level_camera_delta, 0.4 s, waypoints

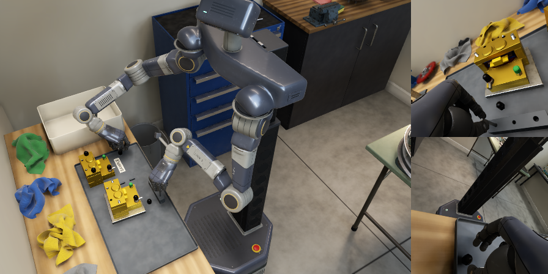R -389 1222 1161, 0 100 0, 100 0 0, 30, tips 15 24 124, 24 69 126, 6 69 125, -10 40 66, -21 39 59. L -182 1186 906, -3 100 -4, 66 5 75, 0, tips 15 -37 125, 16 -54 126, 6 -43 70, -10 -40 62, -21 -39 56. Base. Camera 1272, 0 71 71, 100 0 0

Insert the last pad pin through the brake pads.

R501501500500500500495t500503500i500498499m501499499r500500500 L501494500t501493498i501507498m500500497r500499497l500498497 B500500500
